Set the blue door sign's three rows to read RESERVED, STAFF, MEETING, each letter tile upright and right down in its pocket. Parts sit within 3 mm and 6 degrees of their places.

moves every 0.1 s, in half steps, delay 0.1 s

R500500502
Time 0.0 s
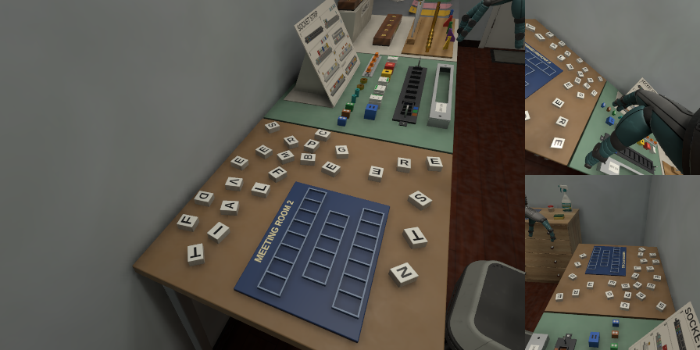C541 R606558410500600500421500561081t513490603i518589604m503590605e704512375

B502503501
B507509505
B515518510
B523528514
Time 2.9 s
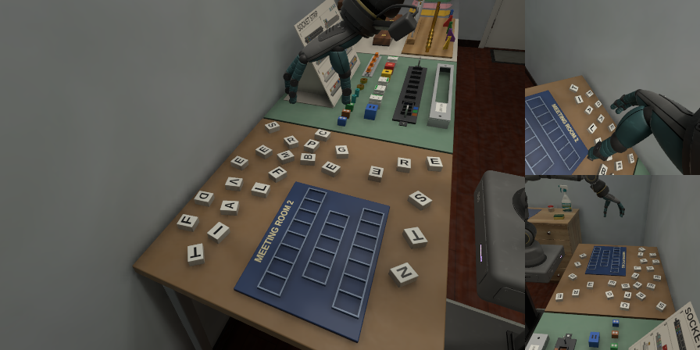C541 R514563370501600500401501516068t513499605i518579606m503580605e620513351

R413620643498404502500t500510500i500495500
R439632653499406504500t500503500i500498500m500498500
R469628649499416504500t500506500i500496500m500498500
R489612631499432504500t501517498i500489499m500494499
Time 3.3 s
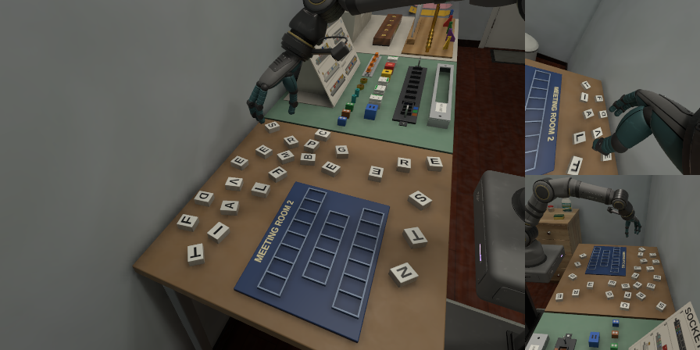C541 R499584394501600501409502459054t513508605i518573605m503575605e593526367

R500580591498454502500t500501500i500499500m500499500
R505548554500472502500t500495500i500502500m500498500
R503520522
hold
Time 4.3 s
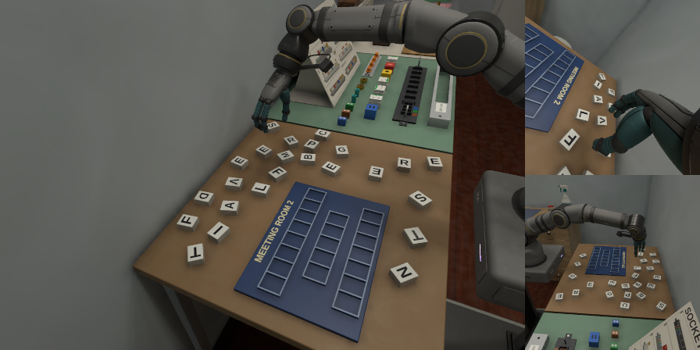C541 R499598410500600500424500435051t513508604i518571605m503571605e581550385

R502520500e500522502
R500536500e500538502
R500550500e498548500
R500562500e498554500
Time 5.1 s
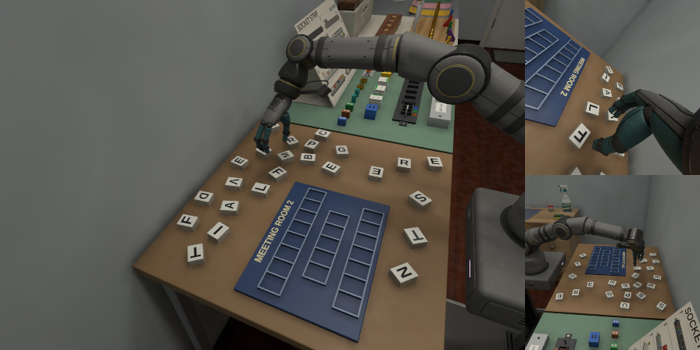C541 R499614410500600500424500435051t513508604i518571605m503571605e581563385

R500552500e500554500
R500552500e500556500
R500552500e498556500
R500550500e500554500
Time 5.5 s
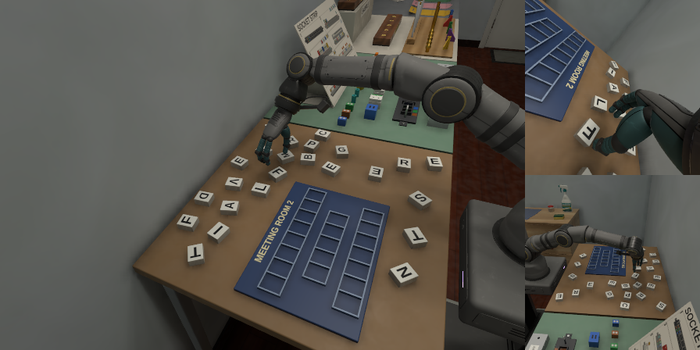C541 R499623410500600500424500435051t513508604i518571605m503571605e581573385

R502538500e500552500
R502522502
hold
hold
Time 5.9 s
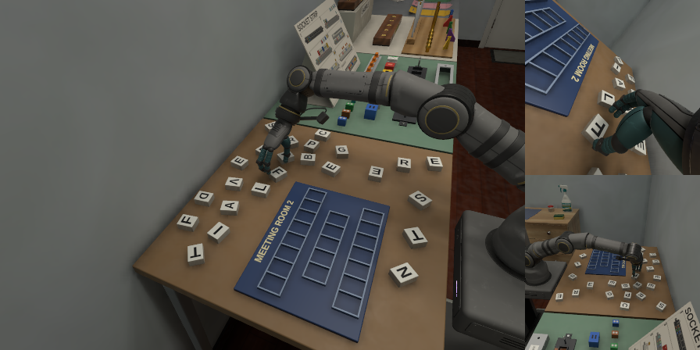C541 R499630410500600500424500435051t513508604i518571605m503571605e582582385

R500502500
hold
hold
R500502500
R502514500500502500500
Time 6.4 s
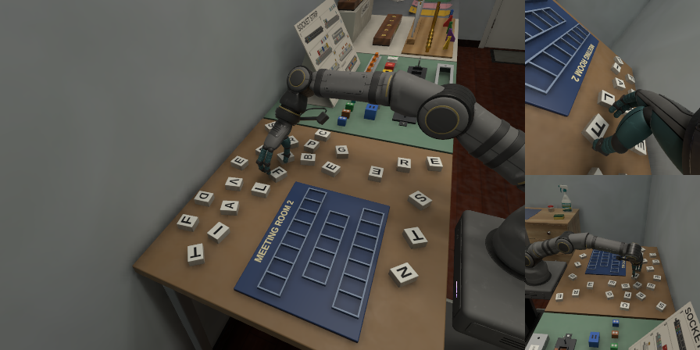C541 R499630410500600500424500435051t513508604i518571605m504571605e582582385

R502526500500504500500
R502532500500504500500
R502530500500504500500t500503500i500497500m500497500
R502520500t500509500i500491500m500492500
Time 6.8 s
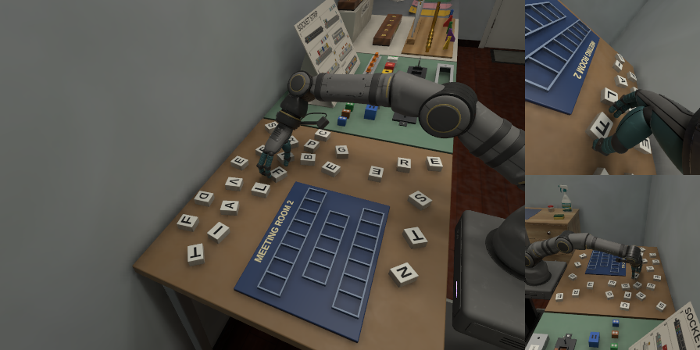C541 R499634410500600500423500437051t513508604i518571605m503571605e582581385

Rt500512500i500488500m500488500
R500502500t500509500i500495500m500498500
Rt501520496i500489498m500495499
Rt503532489i499481495m500492497
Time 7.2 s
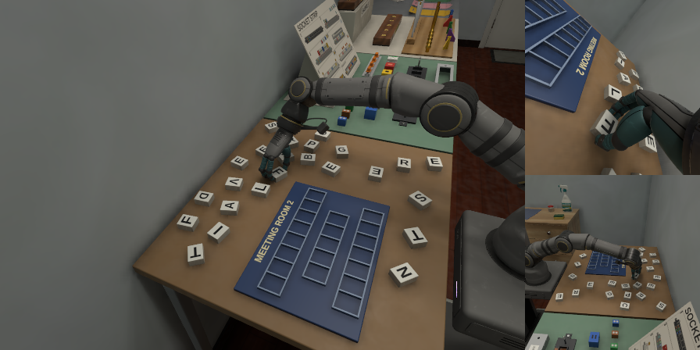C541 R499636410500600500422500438037t513514605i518563606m503564606e582580385

Rt503534487i499478493m500489496
Rt504534487i499475492m500486496
hold
hold
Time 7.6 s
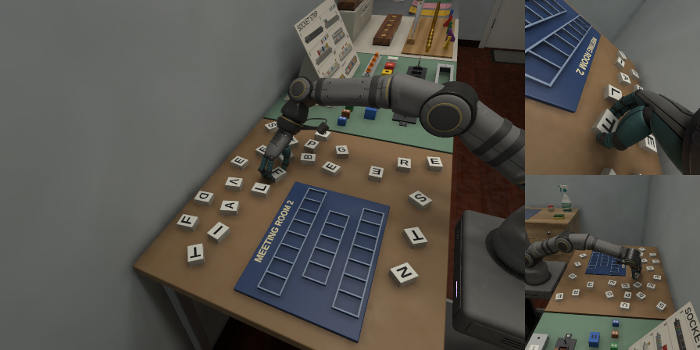C541 R499636410500600500422500438034t513517604i517563605m503564605e582580385

R500486502t503531489i500478494m501488497
R502474500t502528491i500480495m501489497
R505460495500492500500t502526491i500482495m501490497
R510456486500482500500t502525493
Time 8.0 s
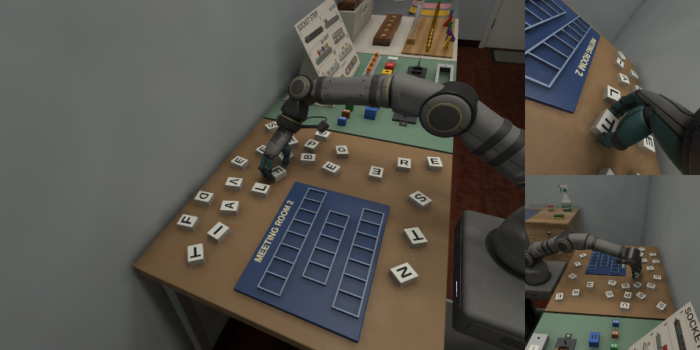C541 R499634410500600500422500438034t513517605i518563605m504564605e582580385

R522458470502458500500t502523493i499483496m500491498
R535462454504436499500
R547472440504418501500
R552482433504410501500t502525493i499483496
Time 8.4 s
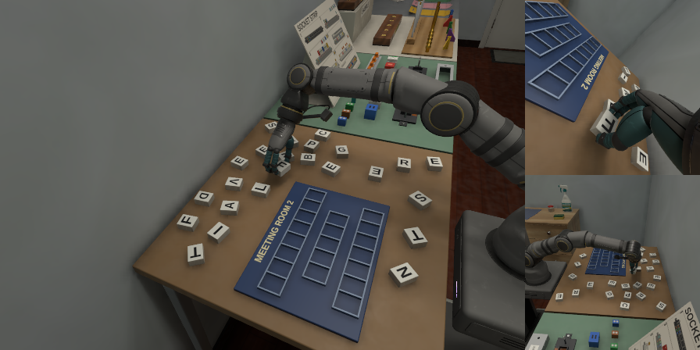C541 R503627405500600502437501422034t513516604i518563605m504564605e582580384

R554492431504404501500
R554496431504404501500t502526492i499482495m500490497
R556500430502402502500
R556500430503404504500
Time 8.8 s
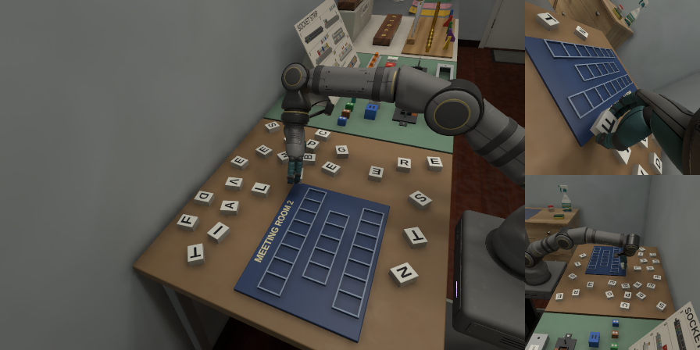C541 R512625393497600504489503401034t513516604i517563605m504564605e582577381

R556500430501404504500
R554500431501404504500
R554500433501404504500
R552502435501406504500
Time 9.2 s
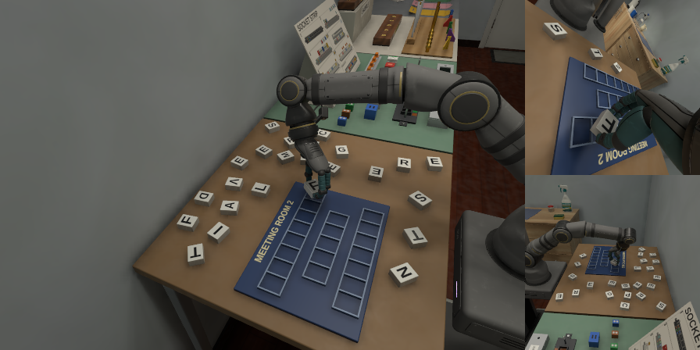C541 R521625381492600502546505411034t513516604i517563605m503563605e583571375

R546510444501418504500
R537520454498432502500
R526526470498456500500
R515526481498474500500
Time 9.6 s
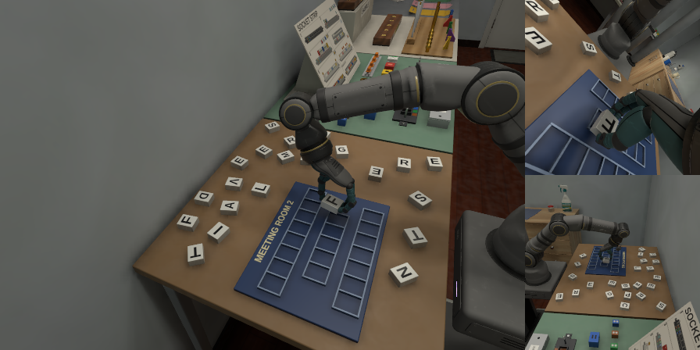C541 R529627370490599497584507446034t513516604i517563605m503563605e586564369

R507520493500490500500
R502514500
hold
hold
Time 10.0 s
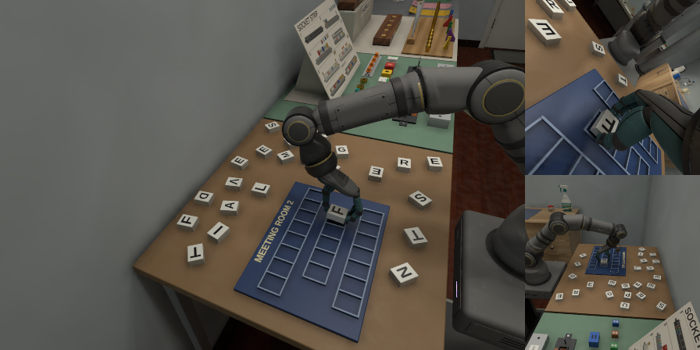C541 R531631368490599495590507457034t513516604i517563605m503563605e586564368

hold
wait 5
R502506502498498500500
R502510502498496500500e499500494
R507512503
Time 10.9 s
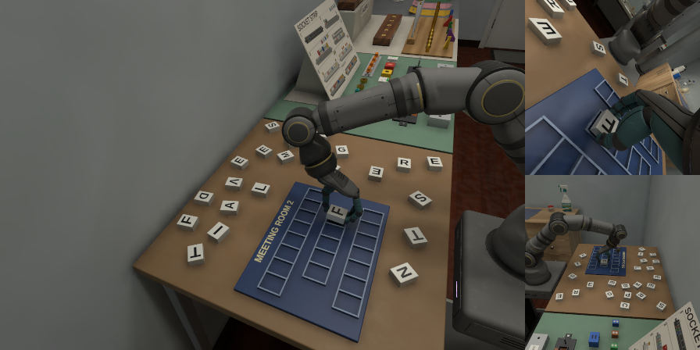C541 R531631368490599495590507457034t513516604i517563605m503563605e586564368

R509506503
R504504501503500493500t501527491
R500504502506500487500
R496510499508500485500
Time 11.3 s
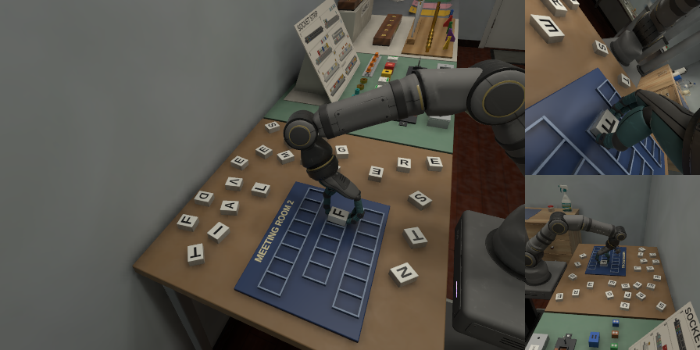C541 R532633368491599495590506458034t512516604i517563605m503563605e586564368

R494512499508500487500t502528491i500481495
R496512499505500491500t503528491
R496512499
Rt503529491i500481495
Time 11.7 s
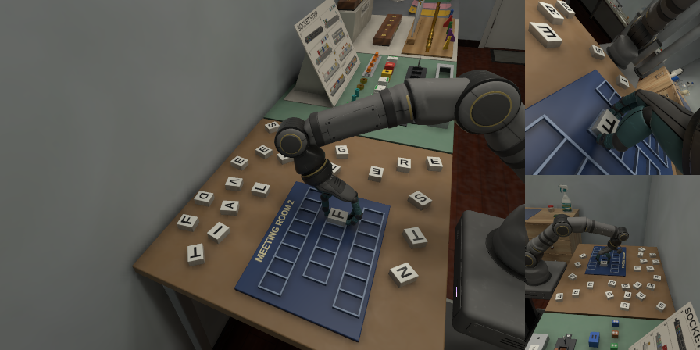C541 R532634368499600499591500458034t512516604i517563605m503563605e582568367

R498512500
R498512500t503530490i500480495m500489498
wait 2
R498506500t501516497i500490498m500495499
R498500500t499500500i499500500m500499500
Rt500499500i500501500m500501500
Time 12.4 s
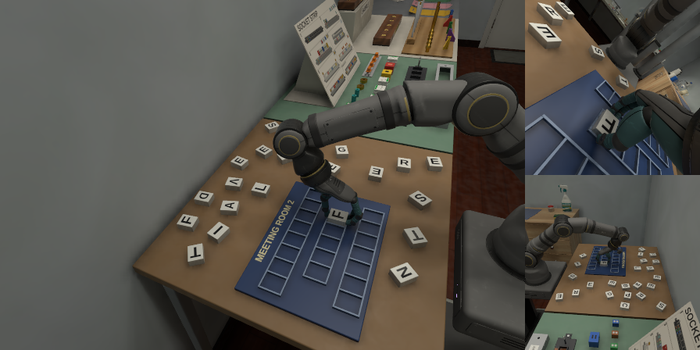C541 R532634368500600499591499458034t512516604i518562605m503563604e581568367

R498500500t500499500i500502500m500502500
Rt500499500i500502500m500502500
Rt500498500i500502500m500503500
Rt500495500i500504500m500505501
R500498500i500505500
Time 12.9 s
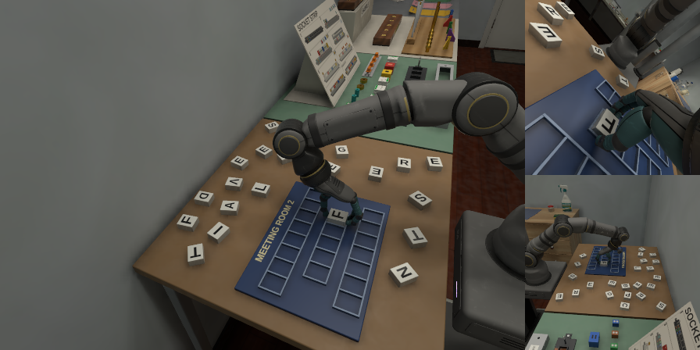C541 R532634368500600499591500458040t512513604i518566605m503566604e582568367

R500486502i500505500
R498476502502500500500t501504500i500497500m500497500
R498470502t501511500i500489500m500491500
R500474502t501513500i500488500m500488500
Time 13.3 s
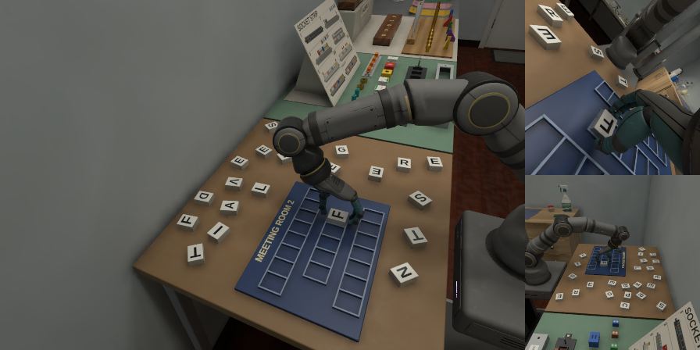C541 R531632368500600500591500458047t512510604i518570605m503570605e582568367

R500482502t500507500
R500490502t501508498i500495499m500497499
R500494500t500499500i500499500m500498500
Rt500503500i500498500
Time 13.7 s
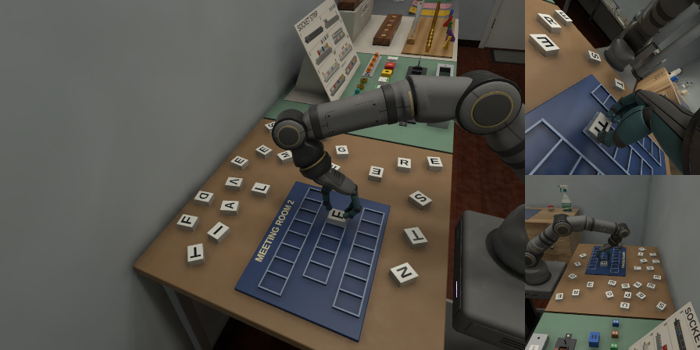C541 R531629368500600500591500458024t513521604i518558605m503559605e582567366

Rt501514496i500490498m500494499
R500502502t499500500i500499500m500499500
R500506502t501510498i500494499m500496499
R500508502t499493502i500504501m500501501
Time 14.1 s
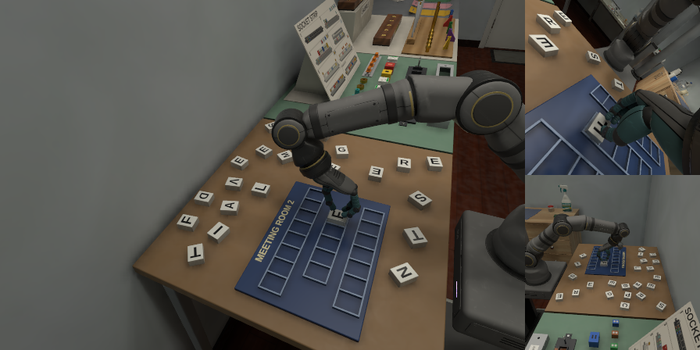C541 R531628368500600500591500458011t513530602i518552604m503555604e582567366

hold
hold
hold
hold
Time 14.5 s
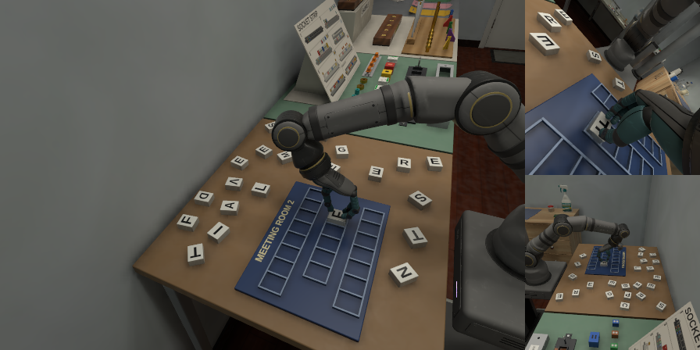C541 R531629368500600500591500458019t512524604i518555605m503556605e582567367

R502504500
R502508500
R500512502
R500512502
R500512502
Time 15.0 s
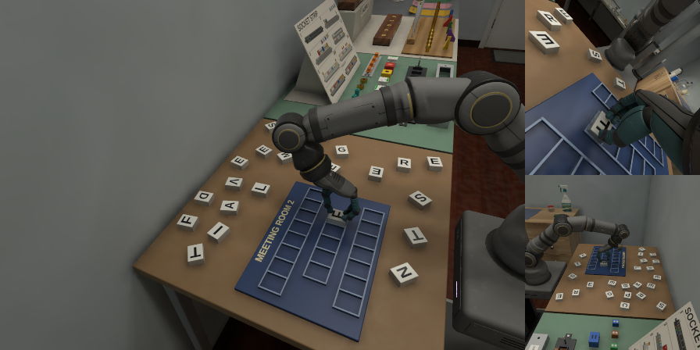C541 R531631368500600500591500458020t512523604i518556605m503556605e582567367

R500510502
R498510502
Ri500501501
Rt501501500
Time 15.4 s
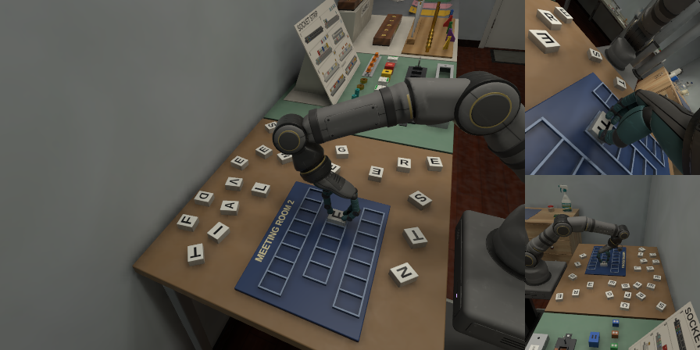C541 R532631368500600500591500458020t512523604i518555605m503555605e582568367

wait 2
R498516502i500502501
R498520502
Rm500502501
hold
Rt500501500i500503502
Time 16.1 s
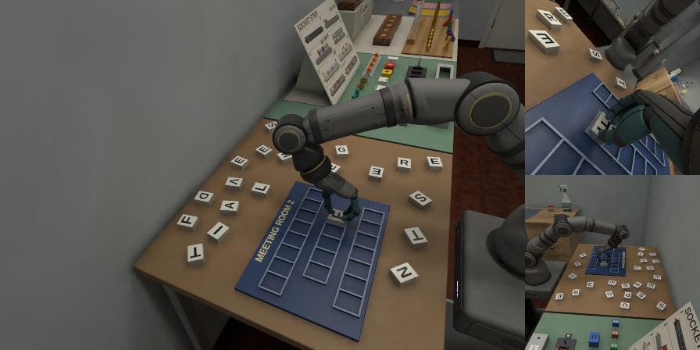C541 R532631368501600500591500458019t513522605i518554605m503555605e582568367

Ri500504502
Rm500503502
hold
Ri500505501m500503501
R496526503i500506501
R496532503
hold
Ri501506502
Rt500502499i501507502m500503502
hold
Rt500503499
R496530503t500499500i500511503m500507503
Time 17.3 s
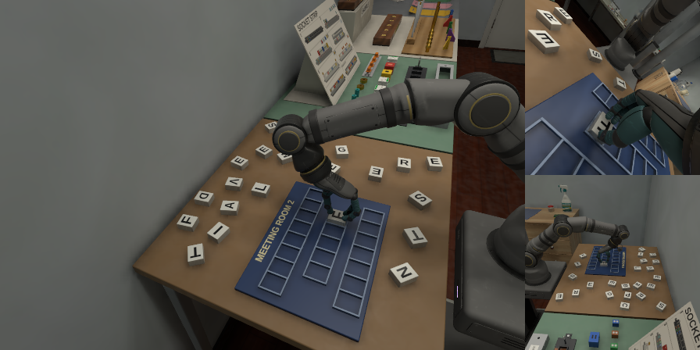C541 R532631368501600500591499458020t513522604i518554604m504555604e581568367

R496516503t500493500i500519502m500514502
R496498503t500488500i500524501m500519502
R498488502t500490500i501526500m500521501
R502482500m500516500
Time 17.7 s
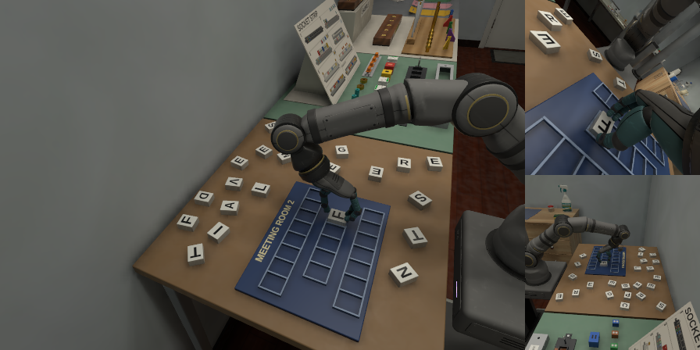C541 R531631368501600500591499458041t513514604i518569606m504568606e581568367

R502478500t500498500i500498499m500499499
R500486500i500490500m500493499
Ri499490500m500492499
Ri500494500m500495500
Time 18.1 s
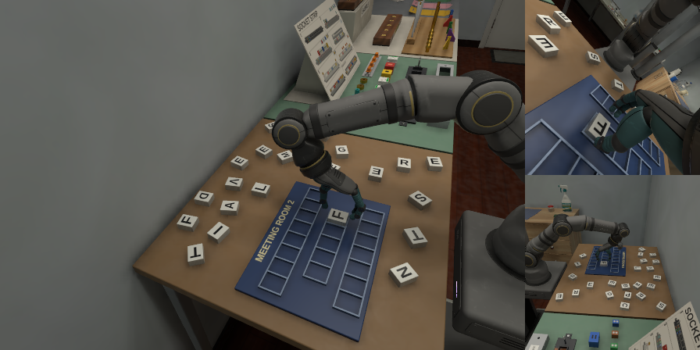C541 R531628368500600500591500458048t512511604i518572605m504571605e582567367

R500498502m500498500
hold
hold
hold
R497494507500506500500
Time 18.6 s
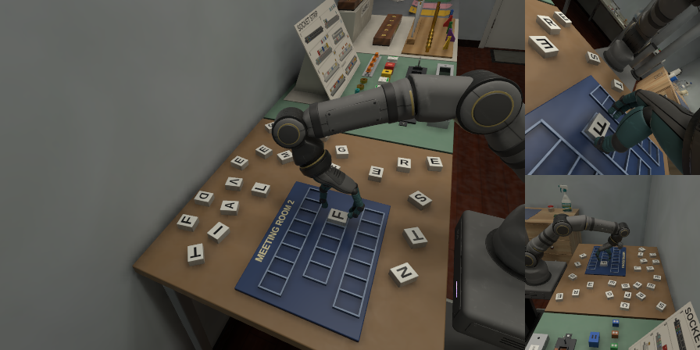C541 R531628368500600500591500458044t512511604i518568605m504568605e582567366

R493488517500518500500t500497500i500503500m500503500
R484488539500540500500
R477494560500562500500m500503500
R470498578500580500500
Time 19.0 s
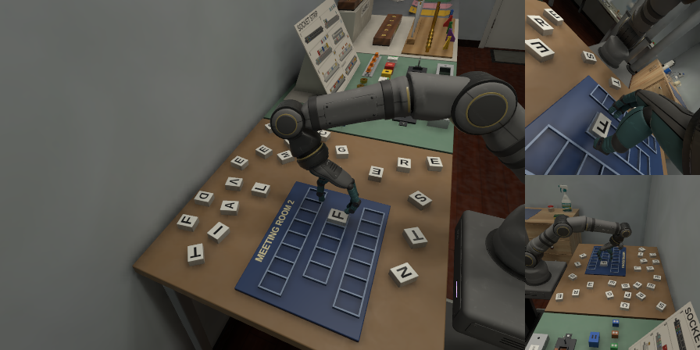C541 R529626372500600500583500445049t512509604i518570605m504570605e582568368

R465500587498590500500
R463500587498592500500
R464500589500594500500
R465500587500592500500
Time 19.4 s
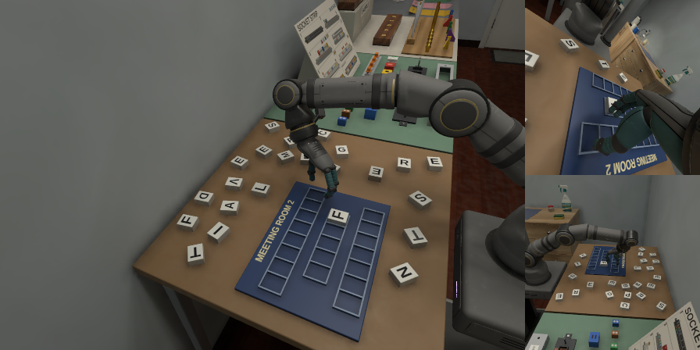C541 R523626387500600500543500410050t512508604i518570605m504571605e580575377

R465500589500594502500
R463500587500592502500
R464500589500594500500
R463498587500592500500
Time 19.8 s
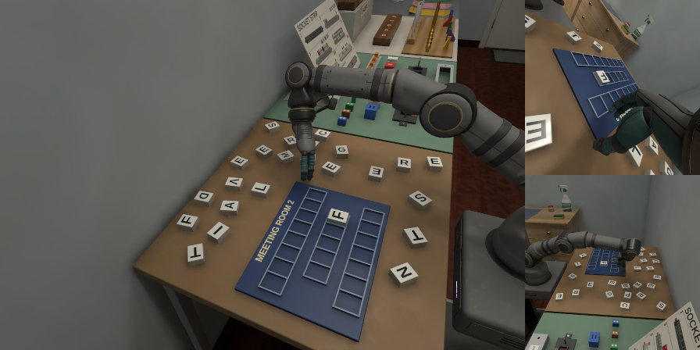C541 R517626402500600500486500401050t512508604i518570605m504571605e582581385

R463500587500592500500
R463506587500592502500
R465514585500590502500
R470518576502580502500
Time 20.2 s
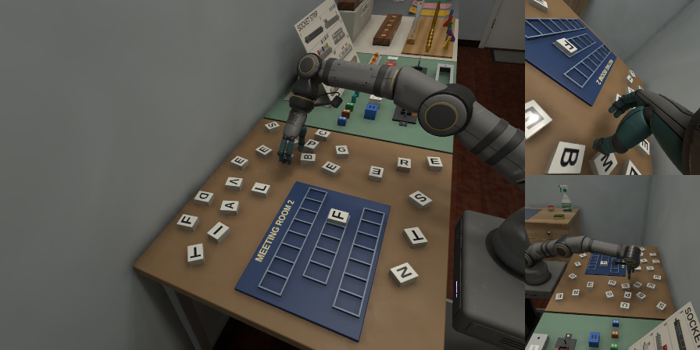C541 R510627418500600499434500424050t512508604i518570605m504571605e584584390

R476518563502566500500
R482514541502544500500
R489508522500526500500
R495504509
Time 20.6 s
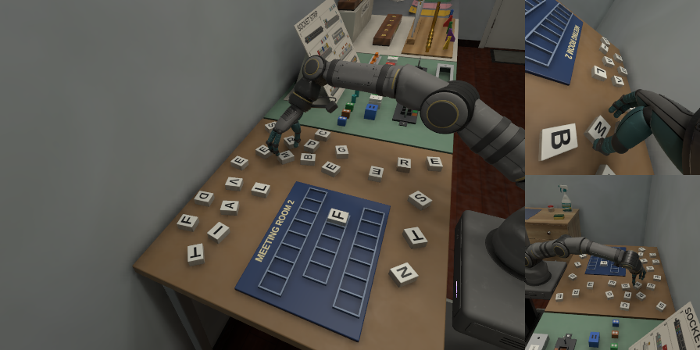C541 R506630428500600500411500454050t512508604i518570605m504571605e586583391

hold
hold
hold
R500512498
R500524498
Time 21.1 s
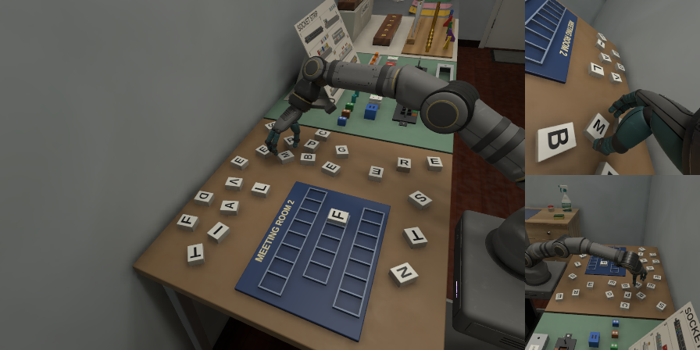C541 R506630429500600499410500457050t512508604i518570605m504571605e586583391

R500530498
R500526500t500504500i500497500m500497500
R500518500t500509500i500491500m500492500
R500510500t500511500i500489500m500488500
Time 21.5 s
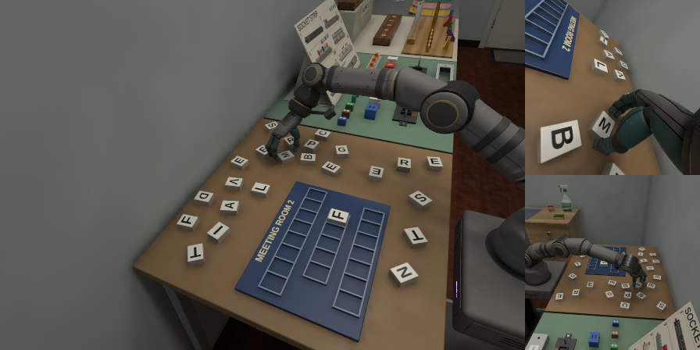C541 R506634428500600500410500457049t512509604i518570605m504571605e586583391

Rt501505500i500497500m500499500
Rt501516497i499491498m500497499
Rt503529492i499483496m500493498
Rt504534488i499478494m500489497
hold
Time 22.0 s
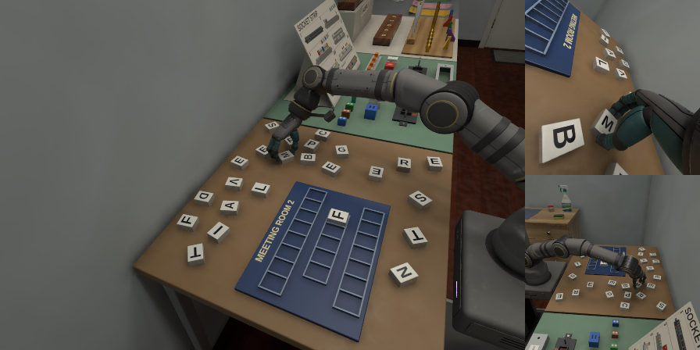C541 R506636428500600500410500457035t512517604i518564605m504564605e586583391

Rt504535486i499475492m500486496
hold
R500498500t503533488i500476493m501487497
R500488500t503531489i500477494m501488497
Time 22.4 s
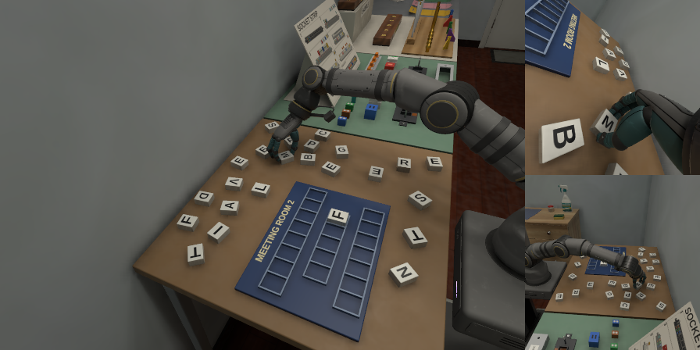C541 R506636428500600500410500457034t513517604i517564605m503564605e586583391

R502474498t502529490i500478494m501489497
R502460488502502500500t502527491i499481495m500490497
R502456471502506500500t502524493i500483496m500491498
R503456431502516500500t502523493e525406439
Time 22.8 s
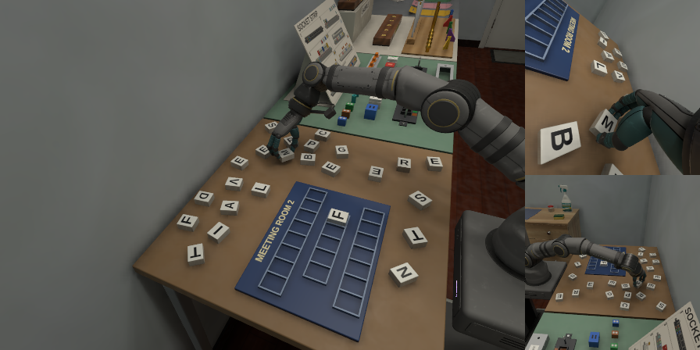C541 R506632428500600500410500457034t512517604i518563605m504564605e586581390

R507462392502526500500t502523494i500484497m500492498
R512472360504532499500t502522494
R518482347504536497500t502523493i499484496
R521494341504536497500
